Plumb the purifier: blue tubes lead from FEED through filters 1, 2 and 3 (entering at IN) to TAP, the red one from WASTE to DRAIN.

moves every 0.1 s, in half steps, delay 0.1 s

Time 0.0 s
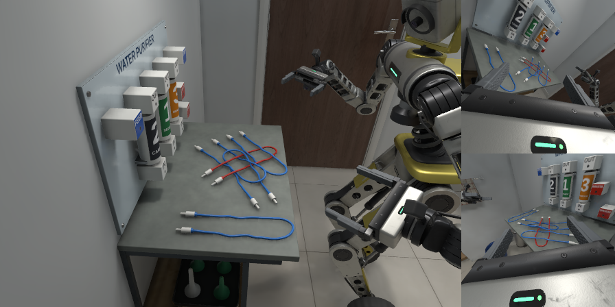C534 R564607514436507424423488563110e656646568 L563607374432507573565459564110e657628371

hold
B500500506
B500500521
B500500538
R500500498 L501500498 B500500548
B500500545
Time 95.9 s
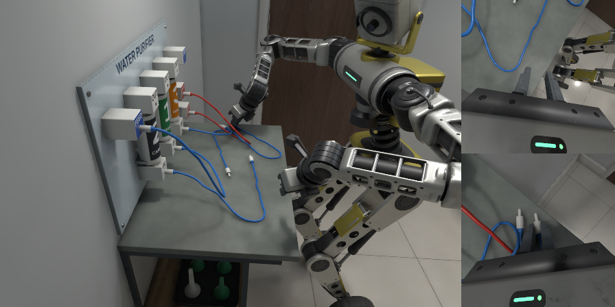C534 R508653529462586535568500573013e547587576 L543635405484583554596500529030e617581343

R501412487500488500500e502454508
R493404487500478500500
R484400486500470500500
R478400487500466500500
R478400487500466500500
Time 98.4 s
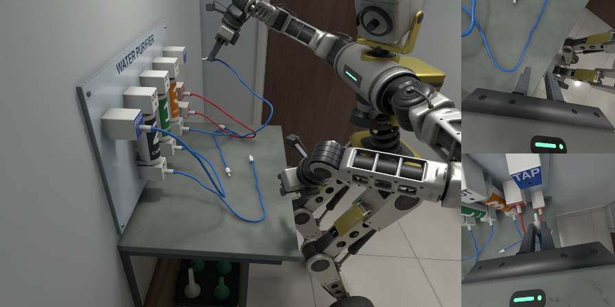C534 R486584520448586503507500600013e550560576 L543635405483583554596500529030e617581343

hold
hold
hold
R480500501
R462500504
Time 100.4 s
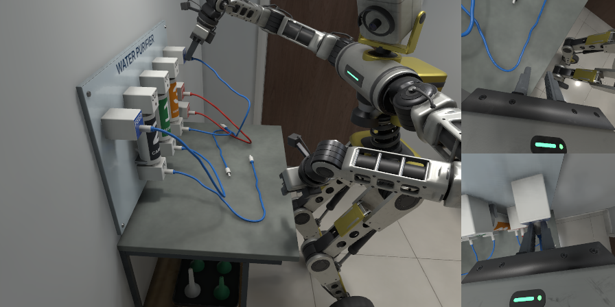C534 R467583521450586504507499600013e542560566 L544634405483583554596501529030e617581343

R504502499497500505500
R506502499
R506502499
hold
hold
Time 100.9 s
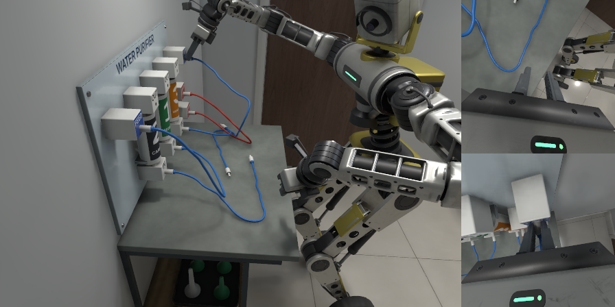C534 R467583521447585504507500600013e543561568 L543635405483583554596500529030e617581343

R506502499500500498515
hold
hold
R500500500500500498500
hold
hold
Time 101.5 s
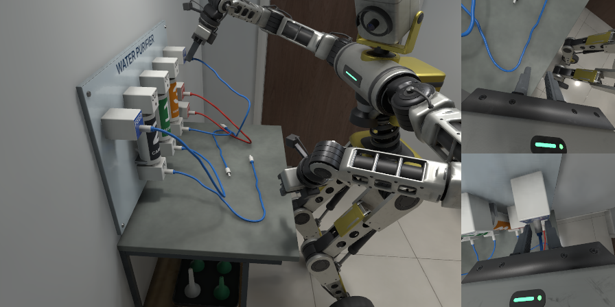C534 R467584521448586503507500600028e543561568 L544635405484583554596500529030e617581343

hold
R514480498
R529460501
R550456516500504500500e525478525
R564470533500508500500
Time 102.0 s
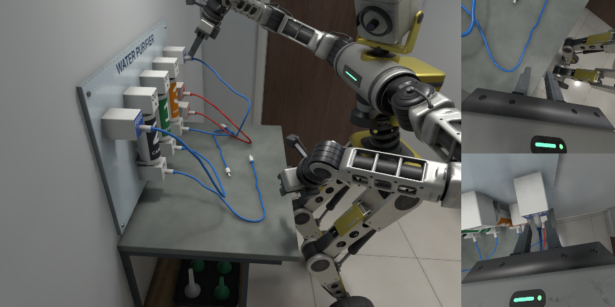C534 R472578521449586504507500600028e544559568 L543635405483583554596500529030e617581343

R575494551500512500500
R579516558500516500500
R575542553500522498500
R570564538500526498500
R558582518501530498500
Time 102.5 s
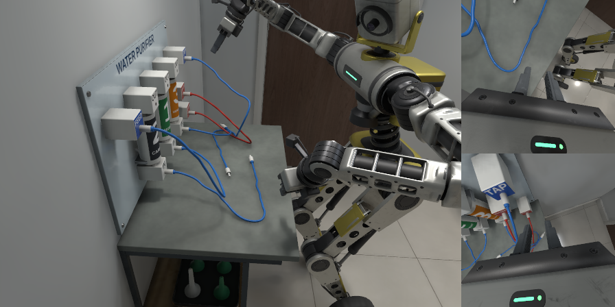C534 R491582534449585511522500598028e556561582 L544635405483583554596500529030e617581343

R549592504502532500500
R540598494500530500500
R537598491500530498500e491522498
R536598489500530498500e486518493
R533598485500530500500
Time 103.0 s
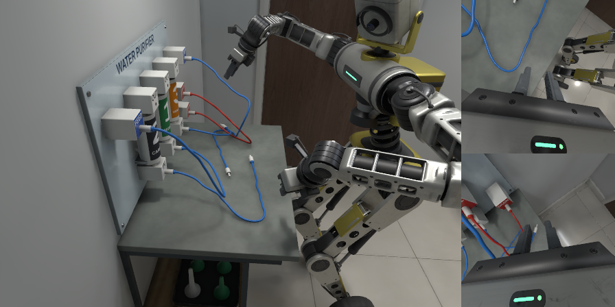C534 R503607534455586525548500588028e558568586 L543635405483583554596500529030e617581343

R526598479500530500500
R517598471500530500500
R502592460500526500500
R488582453498522500500
R482564455498518500500
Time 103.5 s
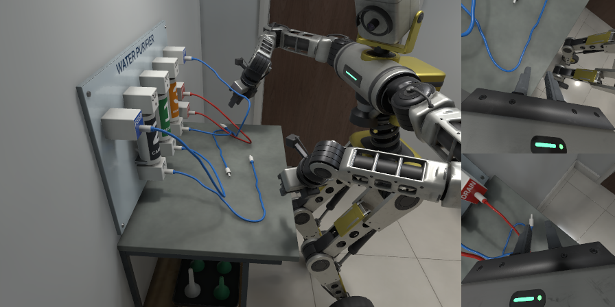C534 R507632527463585536569500572028e548577578 L543635405483583553596500529030e617581343

R482546463500512500500e465514453
R485528475500508500500e480510470
R490514486e490506484
R497506495
hold
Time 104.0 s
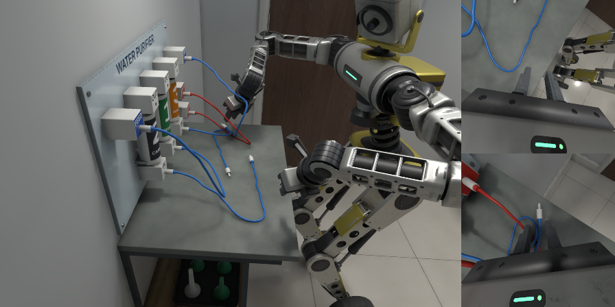C534 R504642519466585539575500566028e540582567 L543635405483583553596500529030e617580343

hold
hold
hold
R495516512500508500500
R488530524500516500500
R483538531500516500500
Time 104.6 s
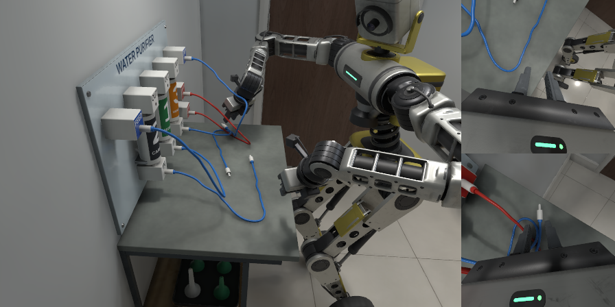C534 R503644521467585540578500563028e540582567 L544635405483583554596500529030e617581343

R481536532500512500500
R486526524
R491514515
R498506507500500500500
R499502502
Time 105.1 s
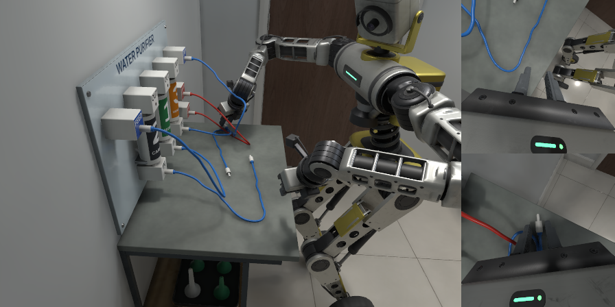C534 R499650527470586543582500557028e541586569 L543635405483583554596500529030e617581343

hold
hold
hold
R502508500500502500500
R502518501500504500500
R502520501
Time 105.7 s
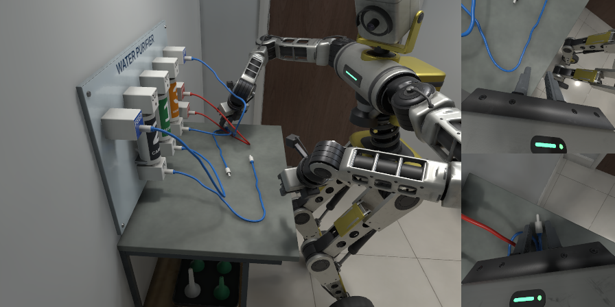C534 R500652527471586543583500556028e541586569 L543635405483583554596500529030e617581343

R500514500
hold
R500502498
R500502498500500500472
R500500500
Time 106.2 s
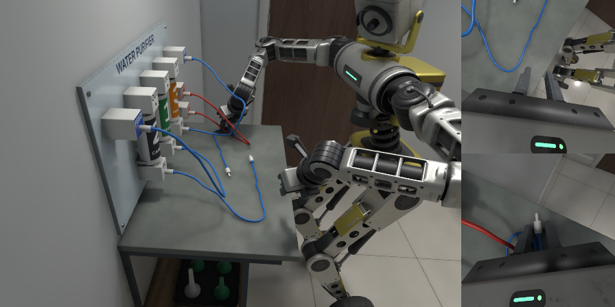C534 R500654527471586543583500556028e541588568 L543635405483583554596500529030e617581343

hold
hold
R500500500
hold
hold
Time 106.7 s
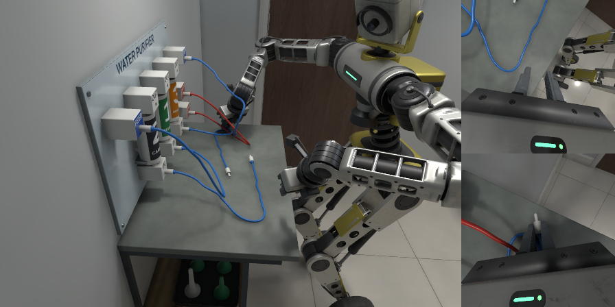C534 R500654527471586543583500556013e541588568 L543635405483583554596500529030e617581343

R500474500
R500444500
R504416499500492500500
R510402499500484500500
R518394499500476500500e519448524
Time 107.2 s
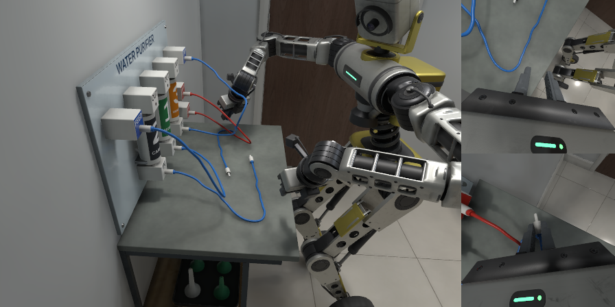C534 R500641527469586542581500559013e542583570 L543635405484583554596500529030e617581343

R522394498500470498500e523446527
R524394496500466498500e528450530
R524394496500466500500e529454526
R520392489502464500500
R515394478502462500500
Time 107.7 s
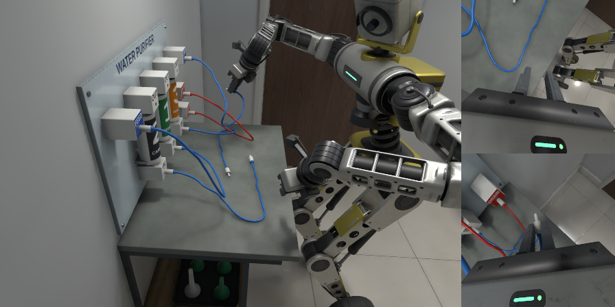C534 R506612526459586531560500580013e549570578 L543635405484583554596500529030e617581343

R509402461500462500500e510442491
R500410442500464500500e498438476
R488422422500466500500e480450455
R479438408500468500500e468462440
R471450402500470500500
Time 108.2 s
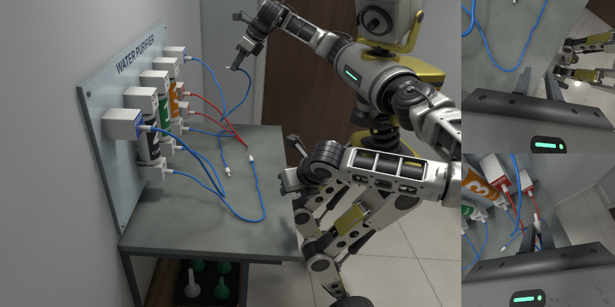C534 R506588511451586516530499595013e549556573 L544635405483583553596500529030e617581343

R463458404498472500500 L500500500
R445478413498476500500
R430498429498480500500
R428512454500486500500
R437516479
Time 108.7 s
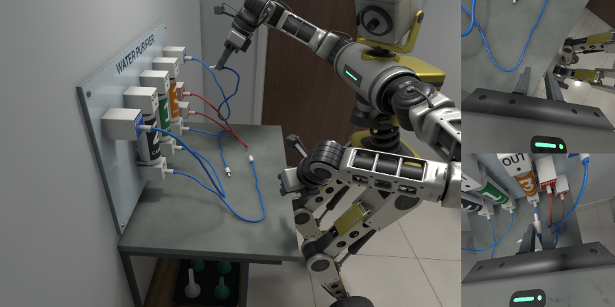C534 R493582489449586504508500600013e540552555 L543635405483583554596500529030e617581343

R455512495500498502500
R473508501
hold
R496502501
hold
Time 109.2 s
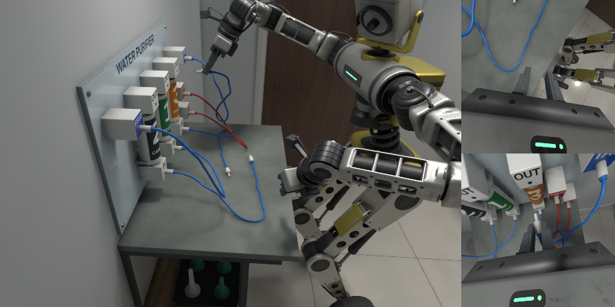C534 R484584487449586504506499600013e538554551 L543635405483583554596500529030e617581343

hold
hold
R480500503
R460500504
R452502504
R453500504
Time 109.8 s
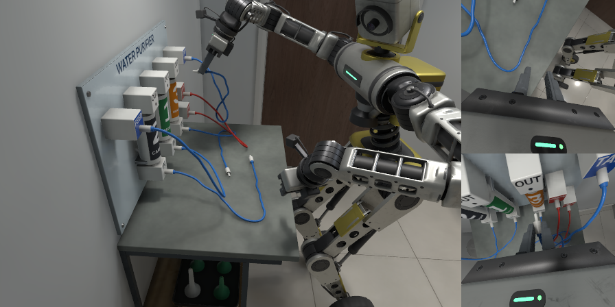C534 R480584488449586504507499600013e537554549 L544635405483583554596500529030e617581343

R459498502
R466500503
R471500501
R474500503
R472500503
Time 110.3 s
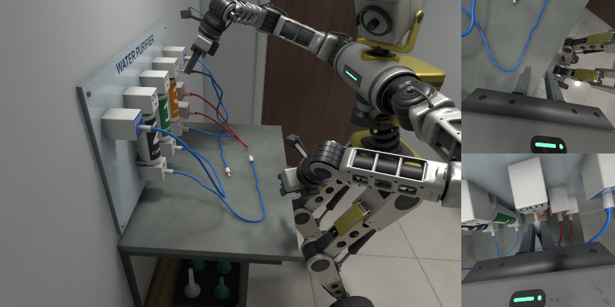C534 R470584489449586504507499600013e535555545 L543635405483583554596500529030e617581343

R468500502499500502500
R455500503500500506500
R452500504500500508500
R452500504
R462500504499500513500
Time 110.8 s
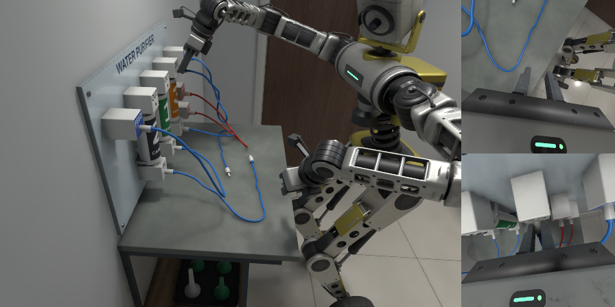C534 R465584489450587504506499600014e534556541 L544634405483583553596501529030e617581343

hold
hold
R484500502498500509500
R502500501497500505500
R506500500
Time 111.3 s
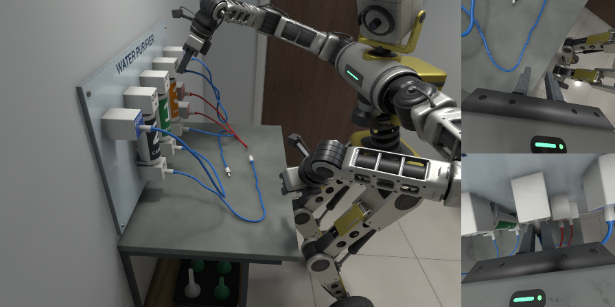C534 R465584489450586504506499600013e534556541 L544634405483583554596501529030e617581343

R506500500
hold
hold
R506500500500500498515
hold
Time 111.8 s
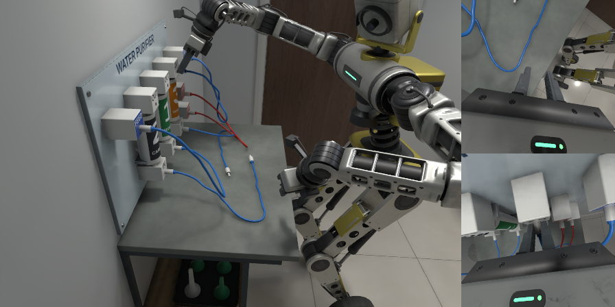C534 R465584489448585503506500600013e535556543 L543635405484583554596500529030e617581343

R504498499500502500500
R500500500
hold
hold
R500500500 L498500500500498500500
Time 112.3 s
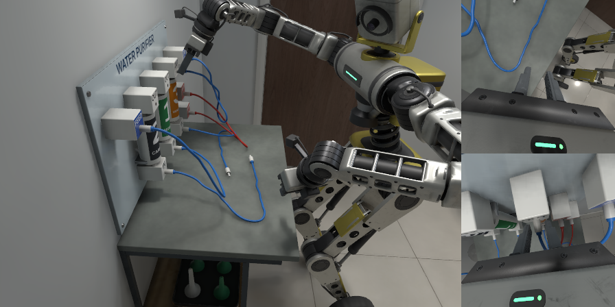C534 R466584489449586504507500600028e535556543 L544635405483583554596500529030e617581343

L491496498498496500500
L478490495494492501500
L461482493493486504500
L446472491491478506500
L433460486490472509500
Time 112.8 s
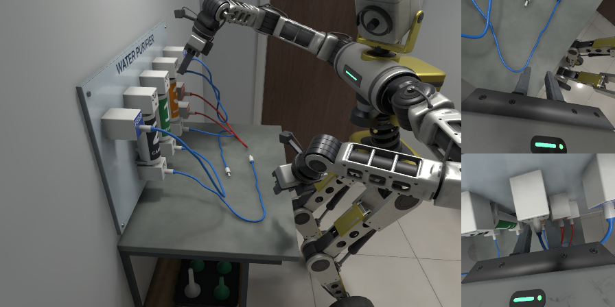C534 R466584489449586504507500600028e535556543 L537632404478584549593503537030e614582343

L420446485491464513500
L410432486494456518500
L405416485499450521500
L407402483504446526500
L411390483511444528500e449510511
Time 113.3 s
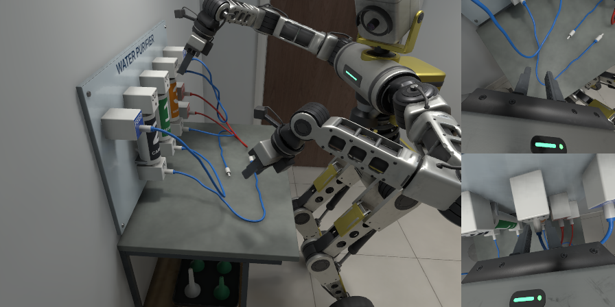C534 R466584489449586504507500600028e535556543 L515614399450581531571517569030e603586345

L420384485518444530500e448512513
Re502494500 L432382484524446531500e448508515
L444386483528452530500e456504515
L457396486530458527500e462502514
L468412488527464524500e468500512
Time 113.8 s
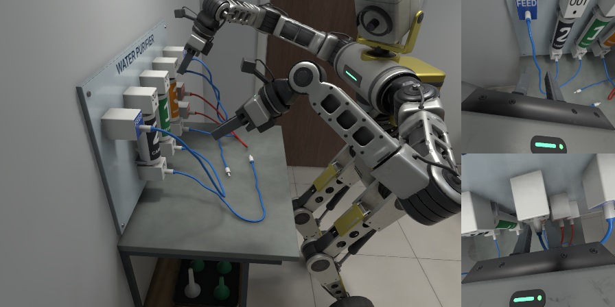C534 R466584489449586504507500600028e535555543 L496583395421559513526513596030e589587348

L479428489523474519500e476498510
L488452493516482513500e480502509
L495474495508490508500e491502504
hold
hold
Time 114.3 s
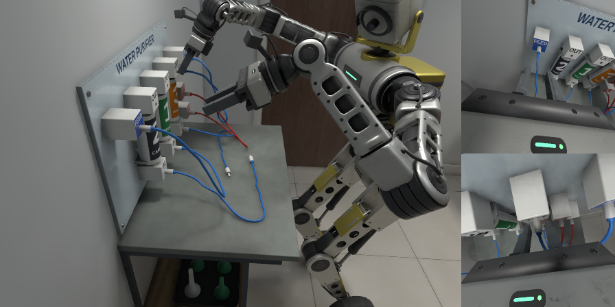C534 R466584489449586504507500600028e535555543 L492569393412547506506500600030e582587351

hold
hold
hold
R516478498 L522502498501492496500
R535458499500498500500 L545506497500482494500
R558442510501492504500 L561512503500472492500
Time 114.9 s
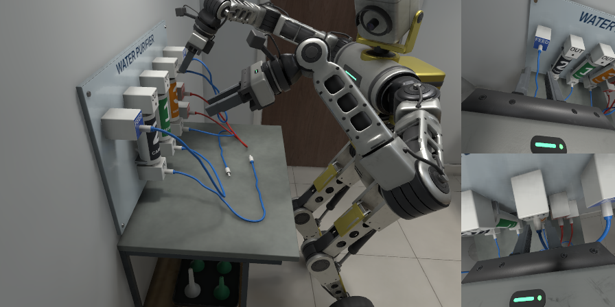C534 R468581489449586504507500600028e535554544 L495570393413549502503500600030e583587351

R575446526500486506500 L565524512501466487500
R580462548499478511500 L558536524502464485500
R578484565499472513500 L546546536503462487500e451488525
R577498573500468515500 L533556547503462487500e441474534
R574502572497466513540 L523562556503462487500e432466540
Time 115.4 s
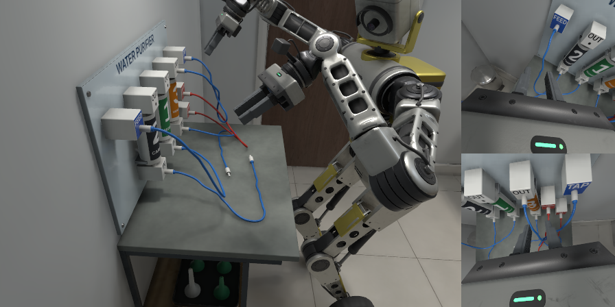C534 R486571498442581495491500600028e544552563 L509577397420557479475500597030e578585353

R562502558497472511540 L515564560505464488500e432460550
R549502545498478509536 L511564561507468488500e444438549
R535502530500484506500 L510568562507466488500e446424557
R521502519499490502500 L510572563507464488500e444432572
R509502510 L511574567508462490500e441452583
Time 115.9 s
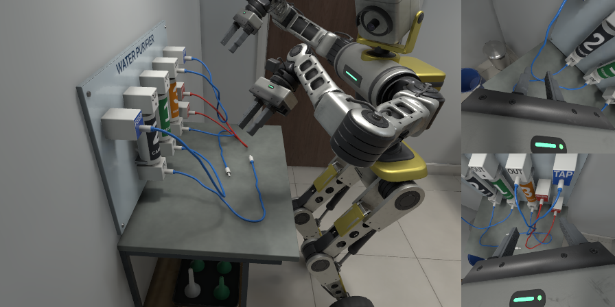C534 R501571513436574479468500595083e559560585 L513596415439566457442500582030e562571366

L513574567510462489500e444474589
R500500500 L513574569512464491500e451482593
L512574571512464491500e460482593
L513572573513462493500e467484595
L513572573513462493500e473488598
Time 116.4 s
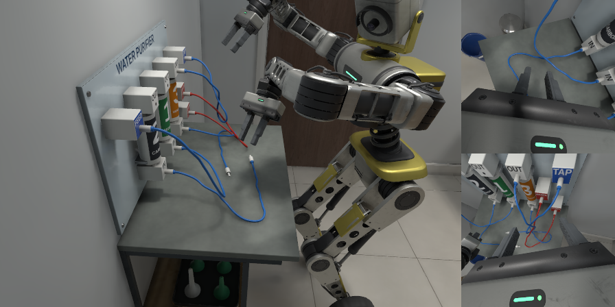C534 R502572513437575478467500594083e561561586 L516616433463575445418500557030e548562390

L510572572513464495500e481490596
L508570570513464495500e486500590
L498564566513464495500e486528574
L486556559514464497500e486548559
L471546549514464498500e491546546
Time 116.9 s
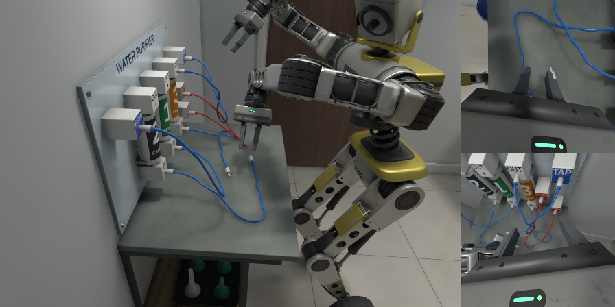C534 R502572513437575478467500594083e561561586 L517634452486582445403501525030e542563415

L457536540514464498500
L449524527512468499500
L447512518510474499500
L457504509506482500500
L472500503504490501500
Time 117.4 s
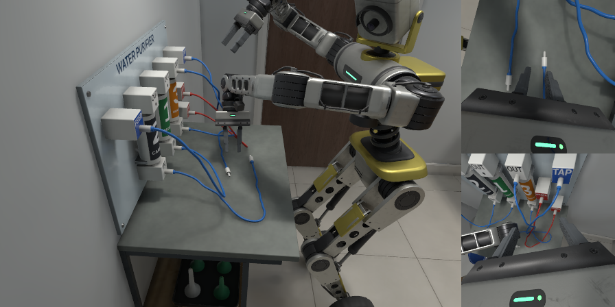C534 R502572513437575478467500594083e561561586 L506641460503588452400501496030e541574426

L485500500502496501500
hold
hold
hold
hold
L501514487
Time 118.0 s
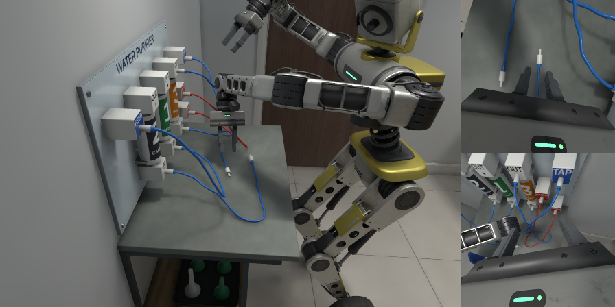C534 R502572513437575478467500594083e561561586 L503641460504588453400500493030e541575429

L500530477
L500540469
L502544468
L502542475
L501534481
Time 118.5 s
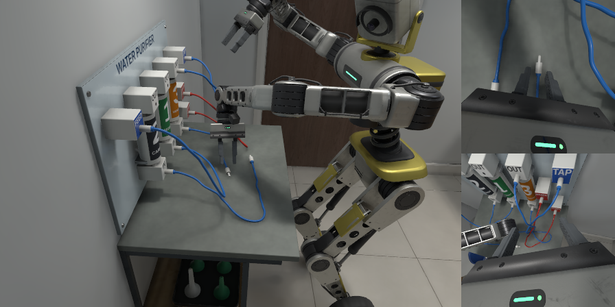C534 R502572513437575478467500594083e561561586 L503650454503588453400500493030e540578424

L501522487
L500514492
hold
hold
L500500500500500500470
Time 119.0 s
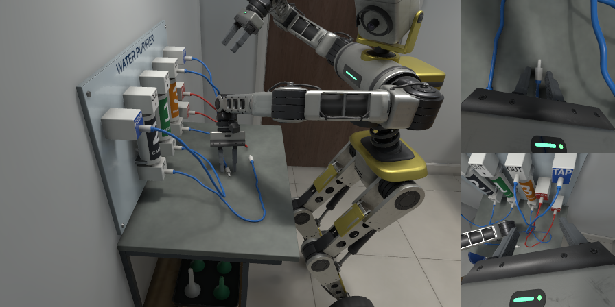C534 R502572513437575478467500594083e561561586 L503655451503588453400500493030e540581422

hold
hold
hold
hold
hold
L500474500
